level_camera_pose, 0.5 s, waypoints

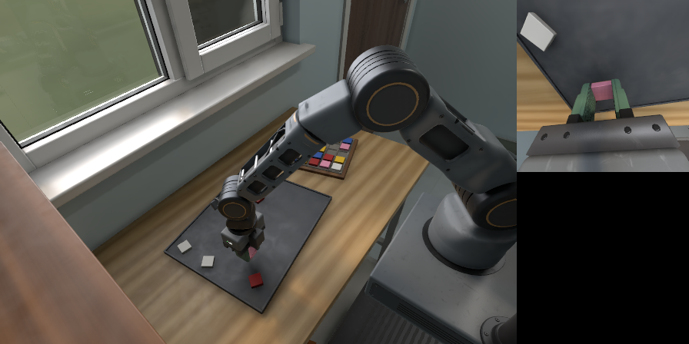R -86 633 416, 0 100 -1, 58 0 81, 29. Base. Camera 689, -6 67 74, 100 9 0
R479658354500600499558500581029 B500500500

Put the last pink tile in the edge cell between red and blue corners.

R501652393500600499554501584024
